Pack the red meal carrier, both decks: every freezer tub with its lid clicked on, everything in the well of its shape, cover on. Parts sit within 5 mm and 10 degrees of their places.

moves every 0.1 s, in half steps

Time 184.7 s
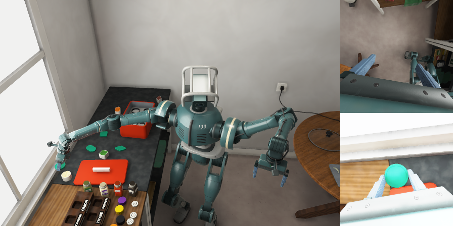C536 R326810547464593499497500600060e408759590 L606751461500600501411500546110e640709527

hold
hold
hold
hold
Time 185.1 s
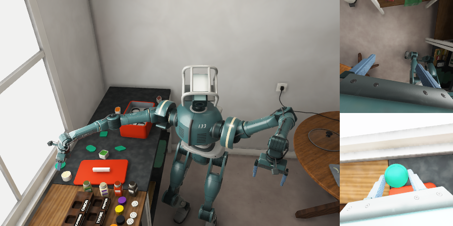C536 R326810548464593499497500600060e408759591 L606750462500600500411500546110e640709527

hold
R506526502
R512554503
R514564504
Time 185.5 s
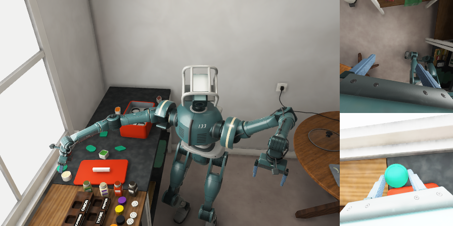C536 R328817548464593499497500600060e408762593 L606750462500600500411500546110e640709527

R514560504
R510550502501500498500
R504540502
R501530498
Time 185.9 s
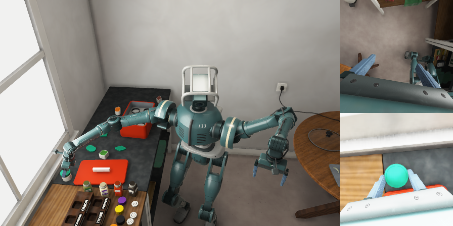C536 R329828549465593500498499600060e408766594 L606750462500600500411500546110e640709527

R500522500
R500514500
R500510500
hold
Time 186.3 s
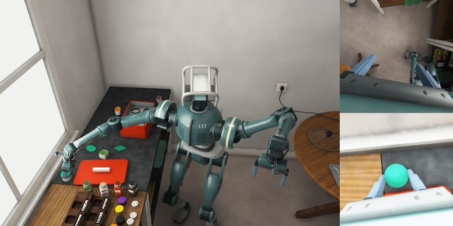C536 R329830549464593500498500600060e408768594 L606750462500600500411500546110e640709527

hold
R500498500
R500490500500498500500
R500490500500484500500
R500496500500472500500
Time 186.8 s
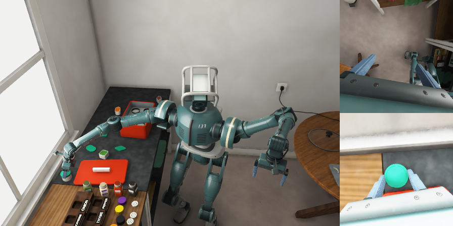C536 R329828549464593498492499600060e408767595 L606750462500600500411500546110e640709527

R500504500500474500500
R500508500500484500500
R501508498
R500508500
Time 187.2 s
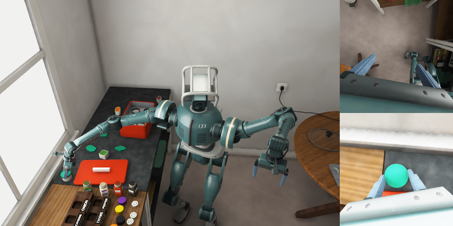C536 R329830549465593493479499598060e408768597 L606750462500600500411500546110e640709527

R500508500
hold
hold
R500498500
R500490500501498498500
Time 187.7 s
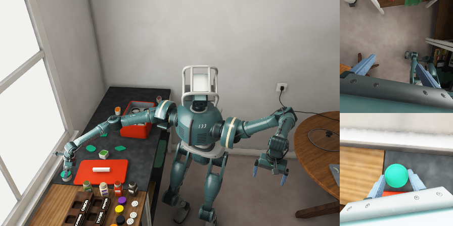C536 R329830549465593493479500598060e408768597 L606750462500600500411500546110e640709527

R500490500500484500500
R500496500500472500500
R499504502500476500500
R500508500500486500500
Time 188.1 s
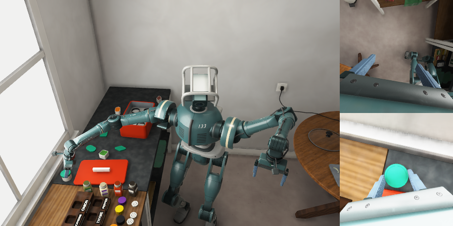C536 R329829549467594488465499594060e407767599 L606750462500600500411500546110e640709527

R500510500500494500500
R500510500
hold
hold
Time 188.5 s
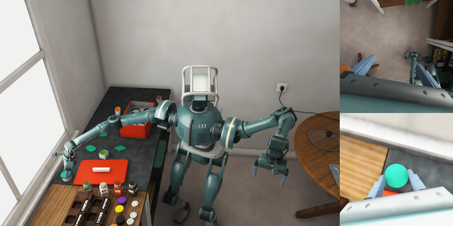C536 R329830549467594487463500593060e407768599 L606750462500600500411500546110e640709527

R500502500
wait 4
R500502500500498500511
hold
hold
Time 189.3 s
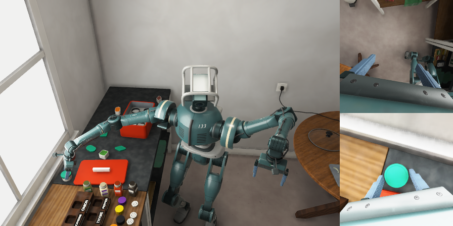C536 R329831549467593487462499592071e407768599 L606750462500600500411500546110e640709527

hold
R501496498
R496482498
R494468498500500500475
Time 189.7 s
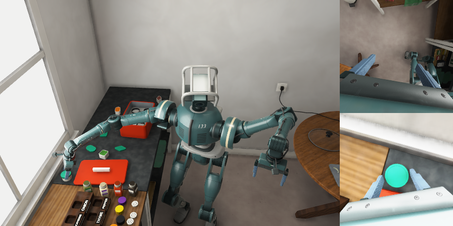C536 R329829548467593487462499592071e407768599 L606750462500600500411500546110e640709527

R498474499
R500488500
R500502500
R500510500
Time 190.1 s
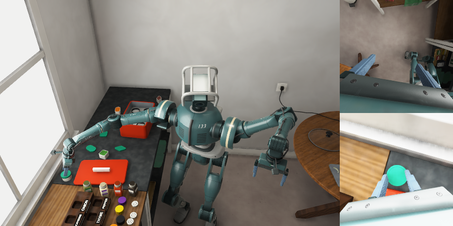C536 R329826548467593487462499592046e407766599 L606750462500600500411500546110e640709527

R500512500
R500510500
R499508497
R498508499
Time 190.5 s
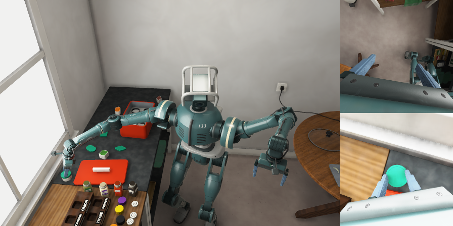C536 R329828548467594487462499592046e407767598 L606750462500600500411500546110e640709527

R498516499
R496526500
R496528500
hold
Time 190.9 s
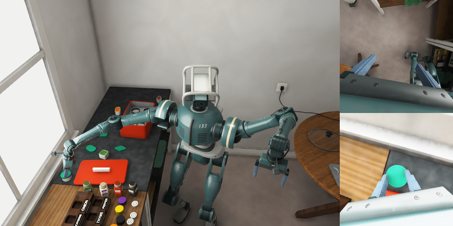C536 R329828548466593486462500593046e408768597 L607750462500600500411500546110e641709527

hold
R496528500
R496530498
hold
hold
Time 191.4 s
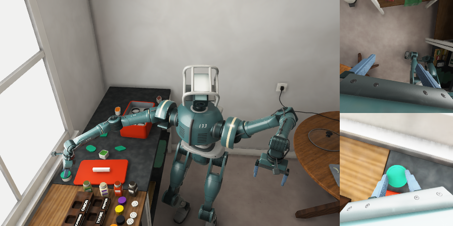C536 R328828548466593487462500593046e408768597 L607751462500600500411500546110e641709527

R499512502
R501496503501498498528
R502488501
R502486501
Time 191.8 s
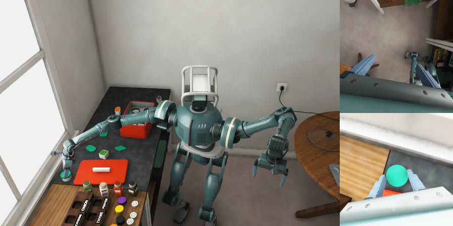C536 R329827548467594487461499592063e407767598 L606750462500600500411500546110e640709527

hold
R499504502
R504516502
R506524502500500500460
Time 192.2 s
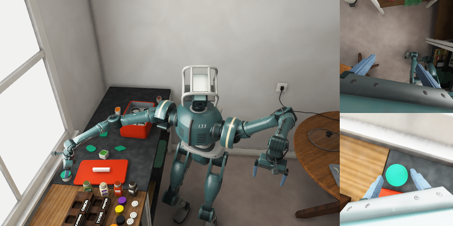C536 R329829548467594487461499592074e407767599 L606750462500600500411500546110e640709527

R504520502500500500460
R502512501500500500460
R501504498500500500460
R500502500500500500490
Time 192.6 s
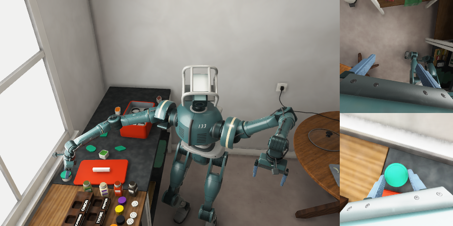C536 R330831549467594487461499592060e407768600 L606750462500600500411500546110e640709527

R500502500500500500490
R500502500500500500490
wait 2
R503470503500504500500
R509438510500508500500
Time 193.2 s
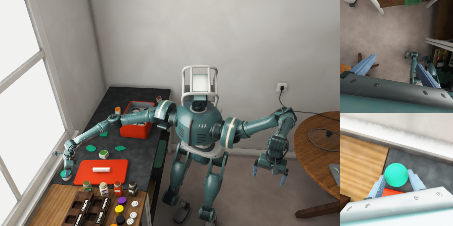C536 R330826549467594487463499593060e407767601 L606750462500600500411500546110e640709527

R519412523500512500500
R532406537500514500500
R544414555500514500500
R557428567500514500500
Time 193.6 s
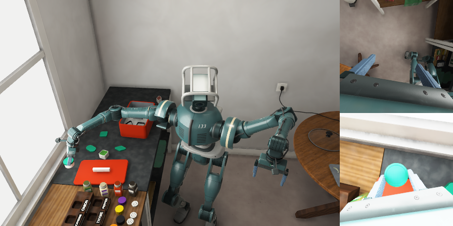C536 R338808559465593491473499596060e407760616 L606750462500600500411500546110e640709527

R564442574500516500500
R570454581500516500500
R573464585499514497500
R574472587499514497500
